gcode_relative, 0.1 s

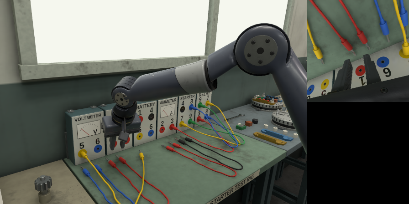R 587 341 72, 43 0 -90, 0 100 1, 24. Base. Camera -78 557 423, 85 -44 -28, -45 -89 3

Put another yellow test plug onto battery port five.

G91 G1 X-2.0 Y-20.8 Z-0.9 A0.2 B0.0 C-2.0 S24.2
